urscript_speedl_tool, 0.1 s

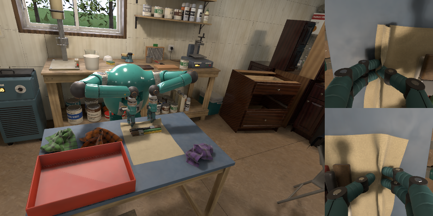R -139 671 1026, -1 100 2, -40 -3 91, 10, tips 0 -15 145, 12 13 146, -12 11 147. L -7 672 1086, 0 100 0, 40 0 -92, 0, tips 0 5 143, 12 -6 145, -12 -7 145. Base. Camera 689, 5 46 89, 99 -11 0

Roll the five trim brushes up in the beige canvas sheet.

speedl(in_tool([0.000, 0.000, 0.000, 0.00, 0.00, 0.00]), a=5) # right
rq_move(250) # right
set_thumb([0.000, 0.000, 0.000]) # right
set_index([0.000, -0.011, 0.000]) # right
set_middle([0.000, -0.010, 0.008]) # right
speedl(in_tool([0.000, 0.000, 0.000, 0.00, 0.00, 0.00]), a=5) # left
rq_move(255) # left
set_thumb([0.000, 0.000, 0.000]) # left
set_index([0.000, 0.000, 0.000]) # left
set_middle([0.000, 0.000, 0.000]) # left
set_base([0.000, 0.000, 0.00])
